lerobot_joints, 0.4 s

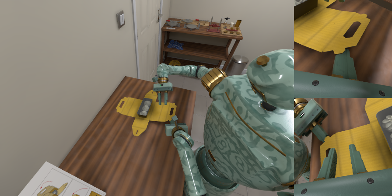R joints -31 50 50 128 -94 99 -70, 314 -335 89, 23 78 -59, 80 -49 -35, 26. L joints 57 3 -81 108 -142 55 -22, 291 -230 35, -15 -85 -50, -99 17 -1, 0. Torso joints 235. Base. Camera 539 160 712, -17 -66 -73, -97 25 -1
{"right_j1.pos": -31.3, "right_j2.pos": 50.0, "right_j3.pos": 49.6, "right_j4.pos": 128.2, "right_j5.pos": -94.4, "right_j6.pos": 99.1, "right_j7.pos": -69.9, "right_grip.pos": 23, "left_j1.pos": 57.2, "left_j2.pos": 3.0, "left_j3.pos": -80.6, "left_j4.pos": 108.2, "left_j5.pos": -141.5, "left_j6.pos": 55.3, "left_j7.pos": -21.9, "left_grip.pos": 0, "t1.pos": 234.8, "forward.pos": 0.0, "left.pos": 0.0, "turn_left.pos": 0.0}

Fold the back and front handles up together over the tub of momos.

{"right_j1.pos": -20.7, "right_j2.pos": 59.2, "right_j3.pos": 42.2, "right_j4.pos": 111.7, "right_j5.pos": -94.0, "right_j6.pos": 94.3, "right_j7.pos": -80.5, "right_grip.pos": 23, "left_j1.pos": 57.1, "left_j2.pos": 3.0, "left_j3.pos": -80.6, "left_j4.pos": 108.0, "left_j5.pos": -141.3, "left_j6.pos": 55.1, "left_j7.pos": -22.1, "left_grip.pos": 0, "t1.pos": 235.6, "forward.pos": -0.1, "left.pos": 0.1, "turn_left.pos": 0.0}
